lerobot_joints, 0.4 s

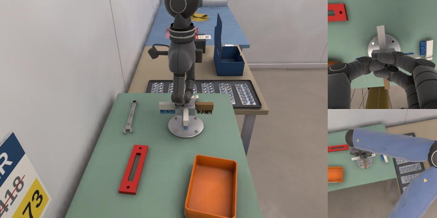R joints -15 138 9 126 -51 30 -92, 575 -446 981, 0 1 -100, -52 -86 -1, 0, tips 0 -7 158, 15 0 157, -15 -6 155. Torso joints 540. Base. Camera 767 69 1360, -21 -78 -59, -96 29 -5
{"j1.pos": -14.8, "j2.pos": 137.8, "j3.pos": 8.8, "j4.pos": 125.6, "j5.pos": -51.1, "j6.pos": 29.6, "j7.pos": -92.2, "grip.pos": 0, "thumb_x.pos": 0.0, "thumb_y.pos": -7.4, "thumb_z.pos": 158.2, "index_x.pos": 15.2, "index_y.pos": 0.3, "index_z.pos": 157.1, "middle_x.pos": -15.2, "middle_y.pos": -6.2, "middle_z.pos": 155.4, "t1.pos": 539.7, "forward.pos": 0.0, "left.pos": 0.0, "turn_left.pos": 0.0}

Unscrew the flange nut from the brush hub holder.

{"j1.pos": -14.9, "j2.pos": 138.7, "j3.pos": 7.6, "j4.pos": 126.2, "j5.pos": -49.4, "j6.pos": 28.8, "j7.pos": -136.5, "grip.pos": 0, "thumb_x.pos": 0.0, "thumb_y.pos": -3.4, "thumb_z.pos": 156.3, "index_x.pos": 15.2, "index_y.pos": 0.5, "index_z.pos": 159.1, "middle_x.pos": -15.2, "middle_y.pos": 2.8, "middle_z.pos": 158.4, "t1.pos": 539.0, "forward.pos": 0.0, "left.pos": -0.2, "turn_left.pos": 0.0}
